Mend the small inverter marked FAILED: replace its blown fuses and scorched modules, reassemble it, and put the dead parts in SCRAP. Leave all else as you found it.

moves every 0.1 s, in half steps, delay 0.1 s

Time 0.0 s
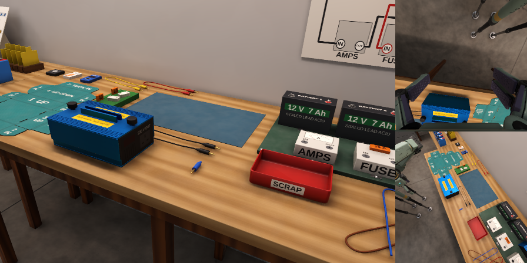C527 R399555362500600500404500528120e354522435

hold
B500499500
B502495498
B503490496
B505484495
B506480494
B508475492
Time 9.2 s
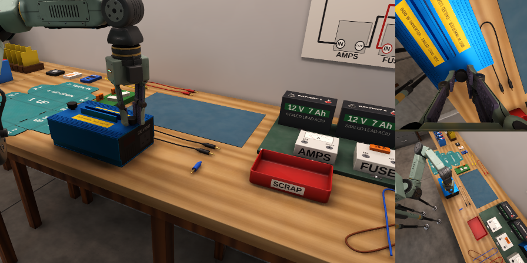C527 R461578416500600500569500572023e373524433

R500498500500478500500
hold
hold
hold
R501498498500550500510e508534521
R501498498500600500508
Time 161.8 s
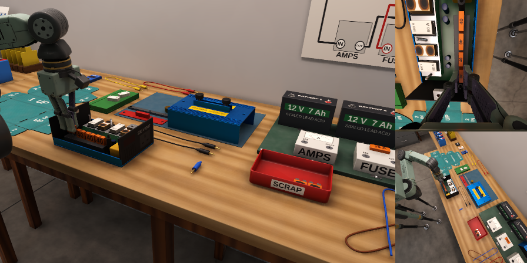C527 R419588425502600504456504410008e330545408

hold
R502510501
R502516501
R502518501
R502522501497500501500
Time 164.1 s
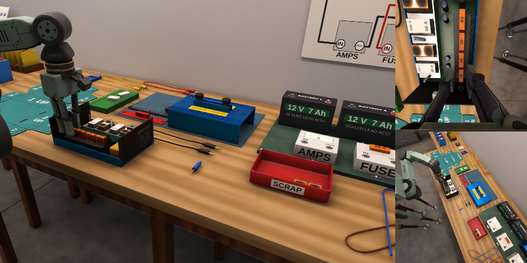C527 R419590426500600501457501410022e331545409

R500464500
R513450506500500500509
R533450518
R555468533497502501522
R570492543
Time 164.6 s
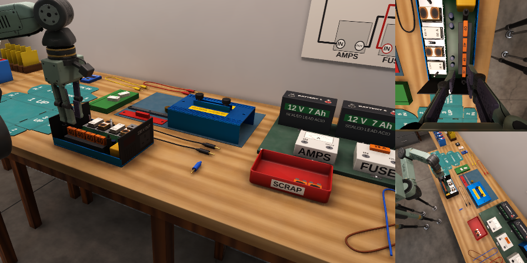C527 R424580429500600500456500410032e338537415

R570506543500500500516
R555508533
R534504521
R515502509
hold
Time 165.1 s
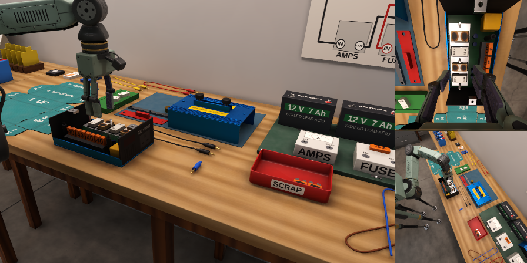C527 R438580437499600499456499410051e350534425

hold
hold
R497518501
R497536501
R497542501
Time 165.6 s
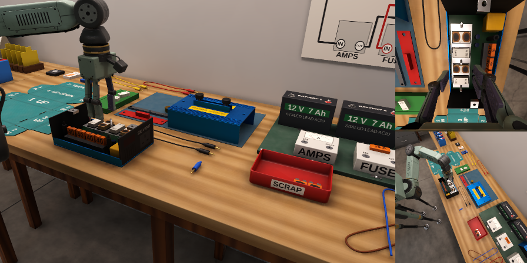C527 R438584437500600500456500410051e349536425

R500536500
R500528500
R500518500
R500508500
hold
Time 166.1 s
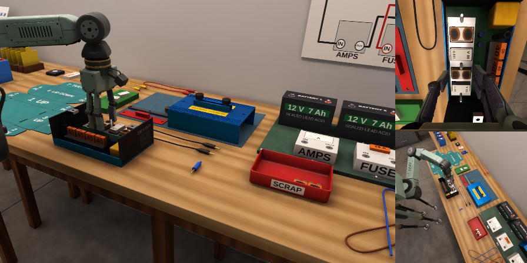C527 R438591437500600500456500410051e349539426

hold
R500500500501502498460
R500500500501502498460
R500500500500500500460
R500500500500500500460
R500500500500500500460
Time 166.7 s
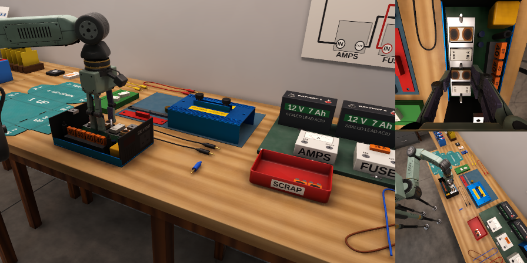C527 R438591437500600500455500410040e348539425

hold
hold
hold
hold
hold
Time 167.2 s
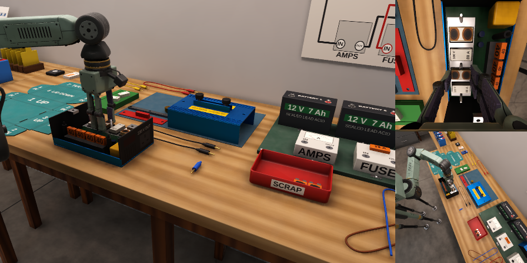C527 R438591437500600500455500410039e348539425

R500472500
R503442499
R509416496
R524406491
R563434478499498502500e562440517
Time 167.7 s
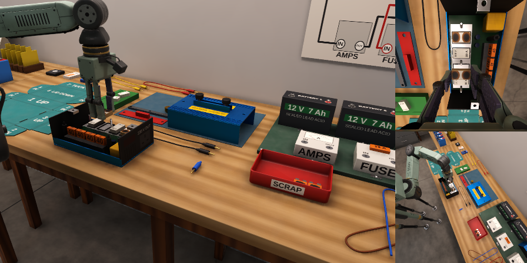C527 R439579437501600500455501410039e350534425

R600470463e592450538
R619490456e613482557
R620498457e618500556
R619502458e623512552
R620502457501498498500e625504537
